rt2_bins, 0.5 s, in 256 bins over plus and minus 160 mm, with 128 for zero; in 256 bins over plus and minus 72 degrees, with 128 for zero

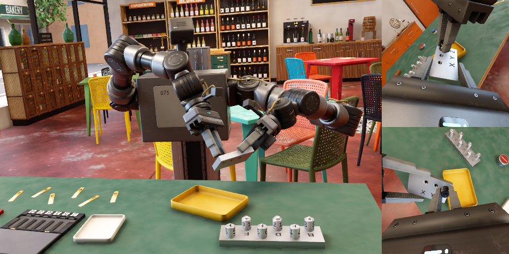R 644 192 113, 52 42 -75, 83 -45 32, 18. L 611 239 98, 73 -60 -34, -64 -39 -67, 60. Camera 1573 295 408, -96 -18 -23, -16 98 -7

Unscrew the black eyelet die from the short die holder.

0 127 128 128 61 111 216 255 128 128 128 128 128 128 139
